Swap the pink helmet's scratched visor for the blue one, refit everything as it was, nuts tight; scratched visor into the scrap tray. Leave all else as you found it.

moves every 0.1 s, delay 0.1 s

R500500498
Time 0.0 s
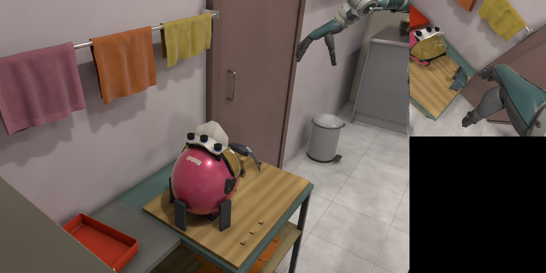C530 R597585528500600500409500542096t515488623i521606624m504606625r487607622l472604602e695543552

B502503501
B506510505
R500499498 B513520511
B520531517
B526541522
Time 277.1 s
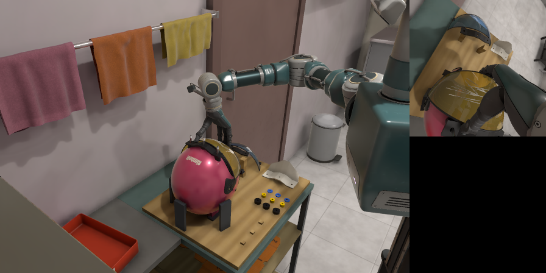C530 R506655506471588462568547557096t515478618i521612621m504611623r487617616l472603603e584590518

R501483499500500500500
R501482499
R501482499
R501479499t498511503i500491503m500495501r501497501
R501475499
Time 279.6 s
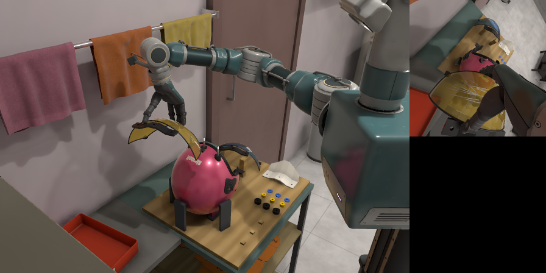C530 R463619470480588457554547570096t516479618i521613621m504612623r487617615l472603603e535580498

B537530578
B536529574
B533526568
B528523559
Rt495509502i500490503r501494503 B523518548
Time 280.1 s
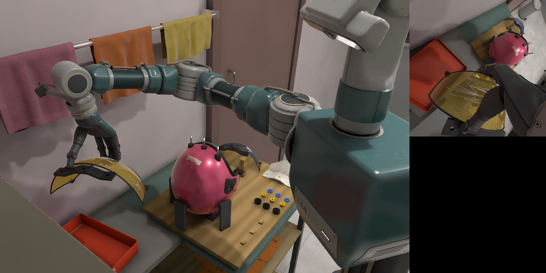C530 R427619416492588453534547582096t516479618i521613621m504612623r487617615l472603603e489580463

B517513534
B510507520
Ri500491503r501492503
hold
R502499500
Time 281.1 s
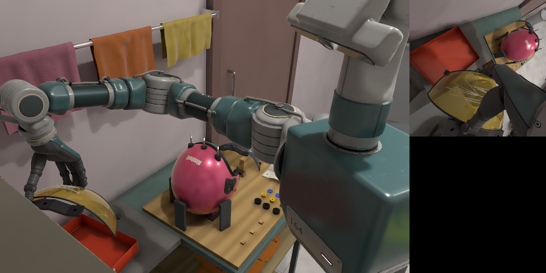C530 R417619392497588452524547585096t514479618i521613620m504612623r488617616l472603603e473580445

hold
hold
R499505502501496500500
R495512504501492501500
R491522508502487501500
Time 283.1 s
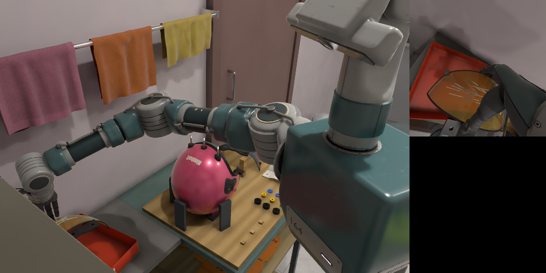C530 R396672412528594481435533568096t516478618i521613621m504612623r486617616l472603603e471595440

R497553503501493501500e493522480
R499549501
R500536500
R502525499
R502514499500500501500t495509502
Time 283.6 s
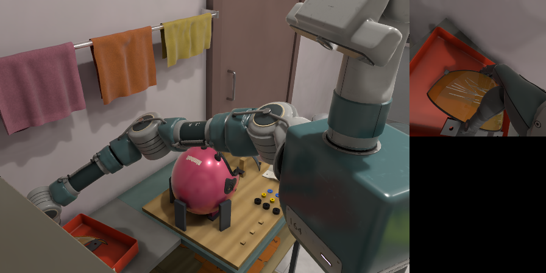C530 R393698415530594486427532561096t516479618i521613621m504612623r487617616l472603603e468606431

R502509499
R501504499
hold
hold
Rt498508503i501494502m500496501r501494502
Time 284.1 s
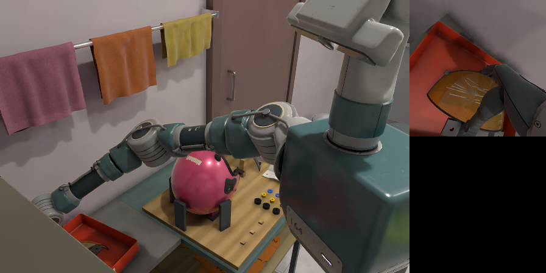C530 R393702415529595486427532560096t515478618i521613621m504612623r487617616l472603603e468608429

Rt499502501i500498501m500499500r500498501
Rt500500499i500501500m500501500r500501500
Rt499499499i500502499m500502499r500502499l500502499
Rt499499499i500502499m500502499r500502498l500503498
Rt498498499i500502498m500502498r500502498l500503498
Rt501495496i500506495m500507495r500505496l501504497
Rt499492494i500508493m500509493r500505495l499514489
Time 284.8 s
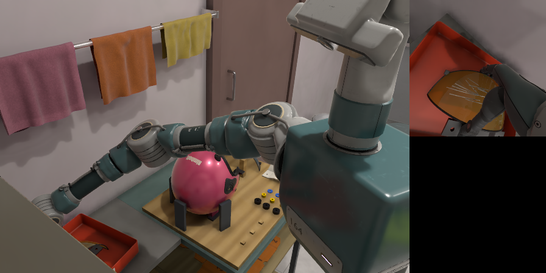C530 R393703415529595486427532561096t514475616i521616619m504615621r487620614l472604602e468608429

Rt500496497i500506495r501503497
Rt500501500i500502498m500503498
Rt501502501r500499501l500504496
hold
Rt500500501l500501499
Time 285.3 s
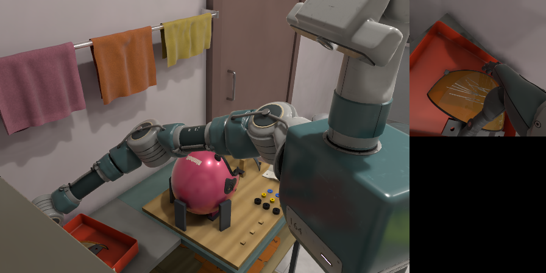C530 R393703415529595486427532561096t515471612i521622613m504623615r487623611l471618591e468608429

hold
R502498499
R502494500
R501487500
R499476501
R498466501
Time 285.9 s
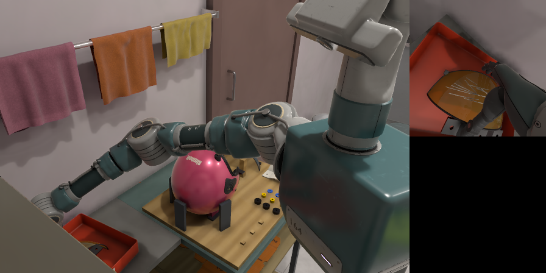C530 R393701415529595486427531561096t515471614i521622613m504623615r487623611l471619590e468607430

R498455501500502500500
R500449499500505500500e500477512
R504446496499509499500
R509447493498512499500
R513452490497515498500
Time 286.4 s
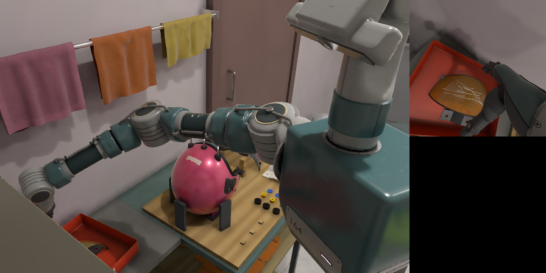C530 R392679415528595484431532565096t515471614i521622613m504623615r487623611l471619590e469597437

R515457489497518498500
R517464487497519498500
R517467486497519498500
R518468486497518498500
R518468487497519498500
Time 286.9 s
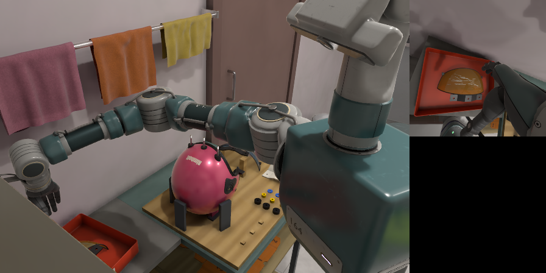C530 R399658408523593471455536581096t515471614i521622613m504623615r487623611l471619590e472590442

R518469486497519498500e500490502
R518469486497519498500
R518469486497518498500
R518468486497518498500
R518469486497519498500
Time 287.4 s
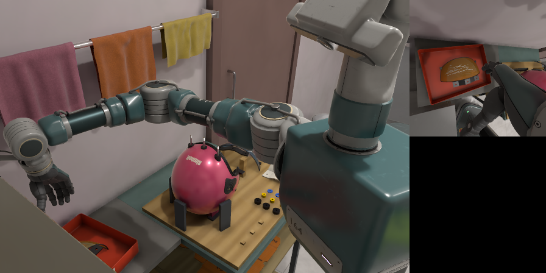C530 R407642401513591460485541590096t515471614i521622613m504623615r487623611l471619590e473586445

R518469486497519499500
R518469486497518498500
R518470486497517498500
R514476488498514499500
R510484492499510499500
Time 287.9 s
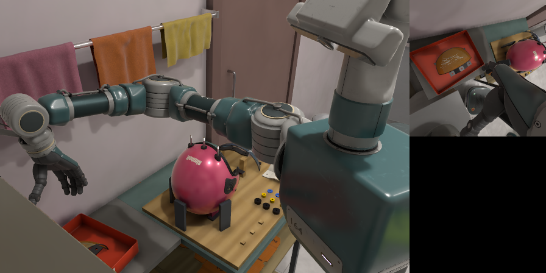C530 R415626394501589454516546588096t515471614i521622613m504623615r487623611l471619590e473583445

R506491496499505499500
hold
hold
hold
B498499497
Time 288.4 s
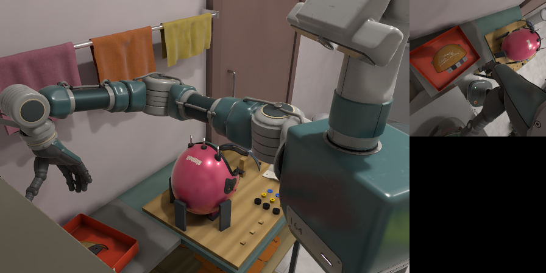C530 R417621392497588453524547585096t515471614i521622613m504623615r487623611l471619590e473582445

B493495487
B484489473
B475483457
B467478444
B461475434
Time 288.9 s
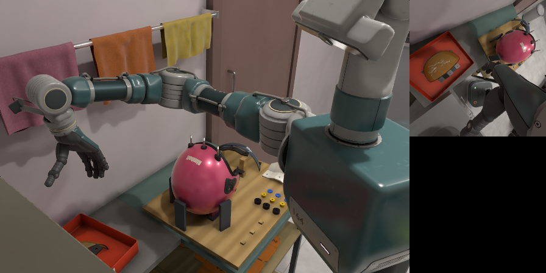C530 R425622412494588453531546583096t515471614i521622613m504623615r487623611l471619590e483582457

B457473428
B455472424
B454472422
B455472423
B458474428
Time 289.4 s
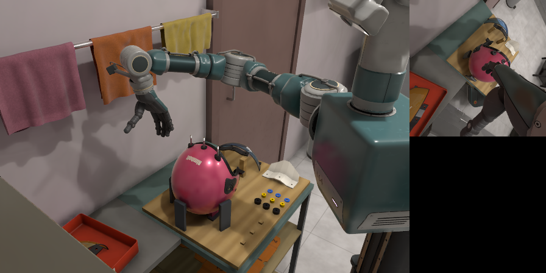C530 R461622468481588456552547572096t515471614i521622613m504623615r487623611l471619590e527582495

B463477437
B469480447
B476484460
B485490473
B494496488
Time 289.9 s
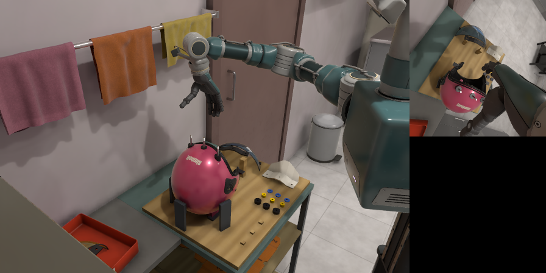C530 R497621503473588461565547560096t515471614i521622613m504623615r487623611l471619590e570582518

hold
hold
hold
hold
hold
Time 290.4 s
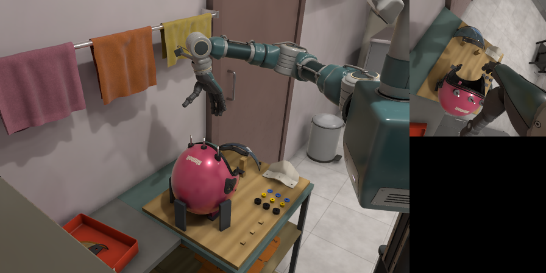C530 R498622504473588461566546559096t515471614i521622613m504623615r487623611l471619590e574582519

hold
hold
hold
hold
hold
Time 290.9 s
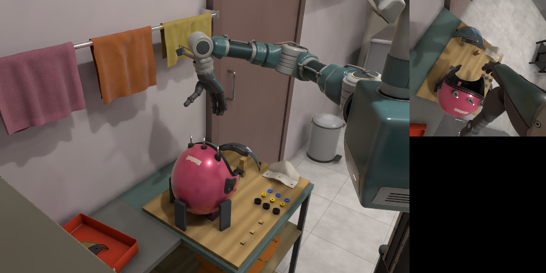C530 R499622504473588461566547559096t515471614i521622613m504623615r487623611l471619590e574582519

R504502504
R508505511
R514511523
R518516533
R522519539
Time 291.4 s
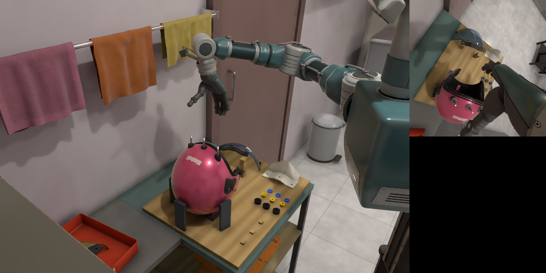C530 R502625511473588461566547559096t515471614i521622613m504623615r487623611l471619590e578582520

R523520541
R523521542
R523521543
R523523542
R522525540501499500500
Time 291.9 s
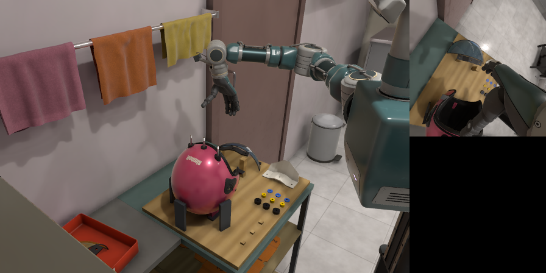C530 R514636533473588461566547559096t515471614i521622613m504623615r487623611l471619590e591583523

R521528538501498500500
R520531537501497500500
R519534535501497500500
R518537532501496500500
R516539530501495500500
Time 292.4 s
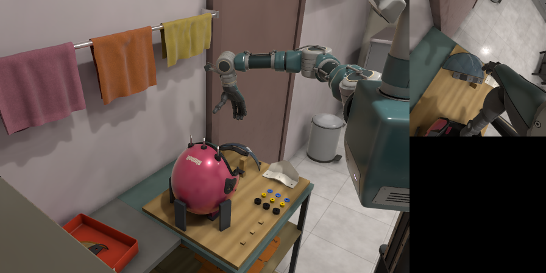C530 R524652553475588460563547562096t515471614i521622613m504623615r487623611l471619590e596585523

R515542527501494500500
R514543526502494500500e487511498
R514544525502494500500e483513497
R512541523502494500500
R512538520502494500500
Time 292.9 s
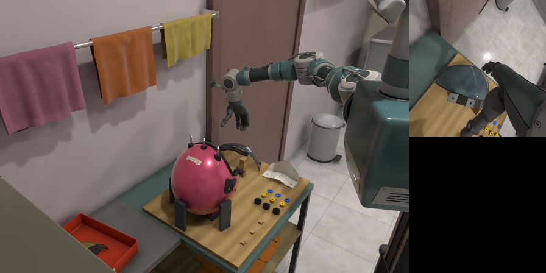C530 R532674567479588458556546569096t515471614i521622613m504623615r487623611l471619590e592590522

R509528515501496500500
R506518509501497500500
R503508503
hold
hold
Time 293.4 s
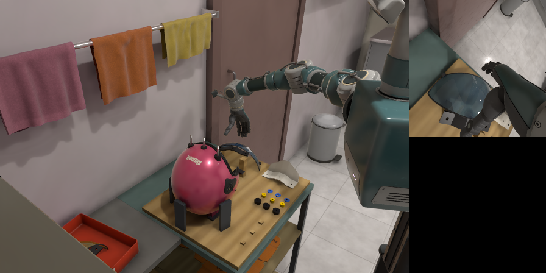C530 R535686574482589458551545573096t515471614i521622613m504623615r487623611l471619590e585597520

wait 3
R501498498
hold
R501498498
hold
hold
R500505496
R499512495499500500500
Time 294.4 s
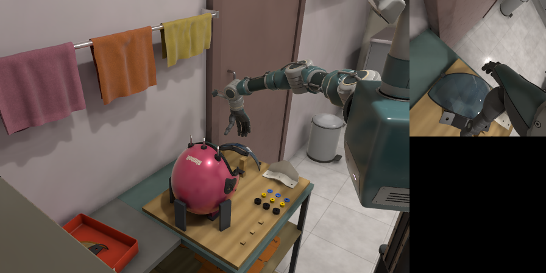C530 R535685574482589458551545573096t515471614i521622613m504623615r487623611l471619590e585597520

R498521493
R497527492499500500500
R498524493
R500516495
R502507497
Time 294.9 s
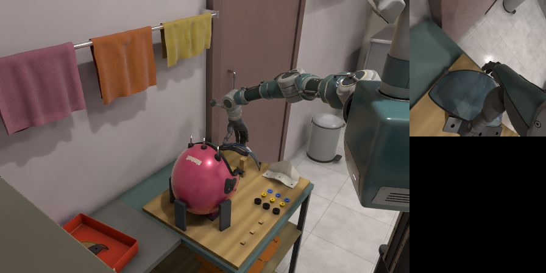C530 R533697571482588456551546572096t515471614i521622613m504623615r487623611l471619590e579604517

hold
R501498498
hold
hold
hold
Rt500505503i500495504m500493504r500494504l501494505
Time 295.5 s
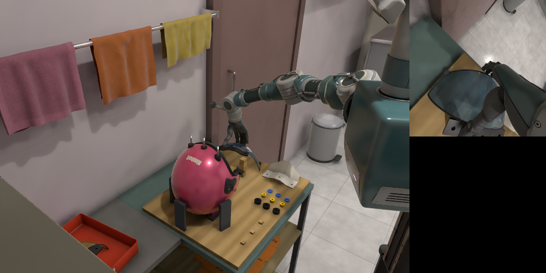C530 R533698571482588457551546572096t515471614i521622613m504623615r487623611l471619590e578605516

Rt500511507i500490508m500488508r500489508l501489509
Rt500511506i500488508m500488508r500488508l500489508
Rt501505503i500493504m500495503r501500500l500496503
Rt500497497i500497501m500500499r501496501l500496503
Rt499502499i500496501m500500499l500497503
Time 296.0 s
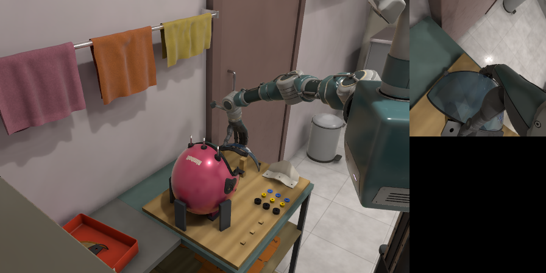C530 R533698571482588457551546573096t515476617i521612621m504612623r487617617l472608599e578605516

Rt499508502i500494502m500497500r500497501
Rt500512505
Ri500495502m500497501
R502499498t498508503i500493503
Rt497507502r500496501
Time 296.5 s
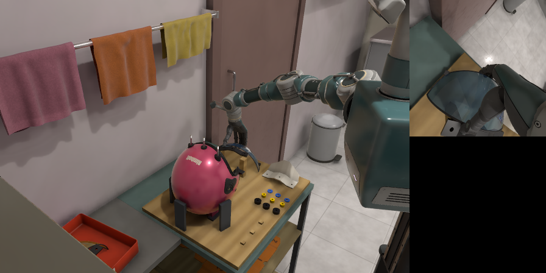C530 R533698571482588457551546573096t516478618i521612621m504612622r487617616l472605602e578605516

Rm500496501
hold
R502495498
R502488498
R501476498
R501463497
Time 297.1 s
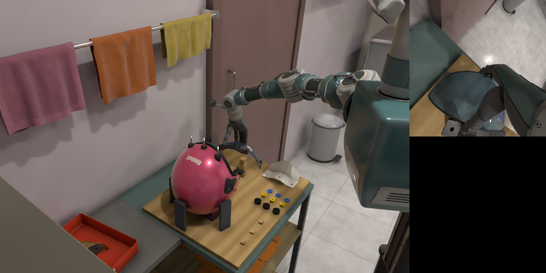C530 R533695571482588457551546573096t516478618i521612621m504612622r487617616l472605602e580604517

R501452495
R501446491499501500500
R499446483499503500500
R498448475499505501500t496506502i499493502m501496501r501496502
R496454466500507501500
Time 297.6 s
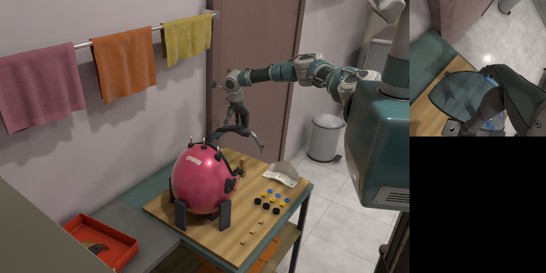C530 R533671567481588457554546571096t516478618i521612621m504612622r487617616l472605602e592591522

R495459460500509501500
R493464455499510500500
R491467454498509500500t499507502i500494502r501495502
R488472454499508500500
R486477454499507500500
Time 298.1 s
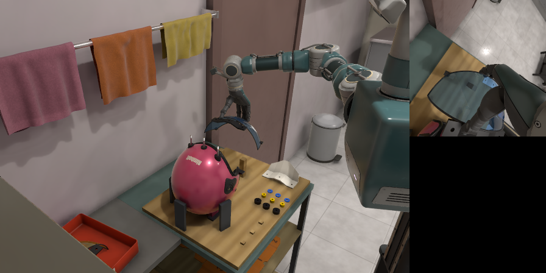C530 R528652547473588461563546562096t514478618i521612621m505612622r487617616l472605602e603583523

R483482453499505500500
R481485454499504501500
R479490456e483501500
R478494458499501500500t498506502m500496501r500494502e478502499
R480497464e479503499
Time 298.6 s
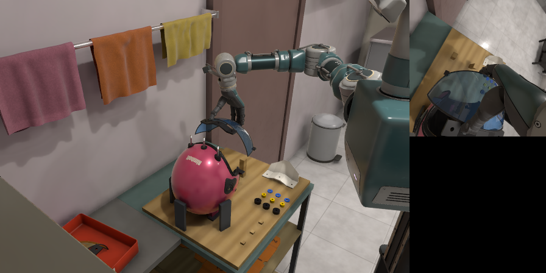C530 R518644524470588463568547557096t515478618i522612620m505612622r488617616l472605602e599583523

R486499473
R492498484
hold
hold
hold
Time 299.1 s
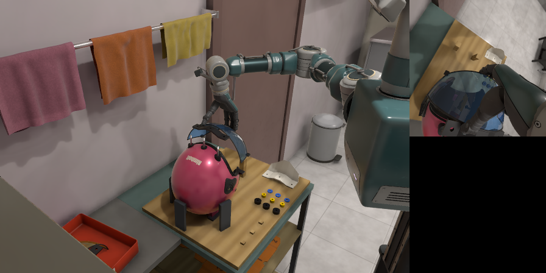C530 R512644515470588463568547556096t515478618i521612621m504612622r487617616l472605602e591585523

hold
hold
R501500499
R501501499
hold
hold
